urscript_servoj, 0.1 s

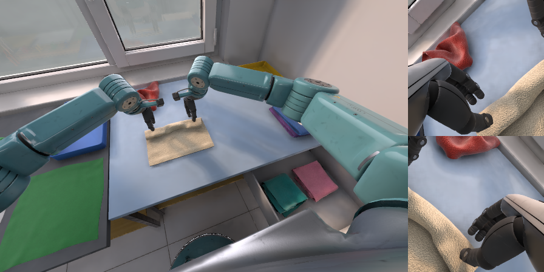R joints 84 28 -74 83 55 -77 52, 618 -124 751, -27 4 -96, 96 5 -26, 24, tips 15 27 124, 21 66 125, 4 67 125. L joints 85 17 -77 81 47 -77 62, 624 39 760, -16 -5 -99, -99 4 16, 27, tips 15 -25 125, 21 -67 126, 4 -68 125. Torso joints 163. Base. Head -20 54. Camera 203 -25 1204, 55 -20 -81, -34 -94 0
servoj([1.4589, 0.4827, -1.2916, 1.4526, 0.9606, -1.3425, 0.9069]) # right
rq_move(191) # right
set_thumb([0.015, 0.027, 0.124]) # right
set_index([0.021, 0.066, 0.125]) # right
set_middle([0.004, 0.067, 0.125]) # right
servoj([1.4888, 0.2888, -1.3485, 1.4127, 0.8188, -1.3465, 1.0897]) # left
rq_move(184) # left
set_thumb([0.015, -0.025, 0.125]) # left
set_index([0.021, -0.067, 0.126]) # left
set_middle([0.004, -0.068, 0.125]) # left
set_torso([0.163])
set_base([0.000, 0.000, 0.0000])
set_head([-0.3507, 0.9508])

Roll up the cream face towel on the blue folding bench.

servoj([1.4480, 0.5374, -1.3254, 1.5728, 0.8628, -1.2873, 1.0027]) # right
rq_move(192) # right
set_index([0.021, 0.067, 0.126]) # right
servoj([1.4734, 0.2873, -1.3579, 1.3978, 0.7980, -1.3102, 1.0771]) # left
rq_move(190) # left
set_thumb([0.015, -0.027, 0.124]) # left
set_index([0.021, -0.065, 0.125]) # left
set_middle([0.004, -0.066, 0.125]) # left
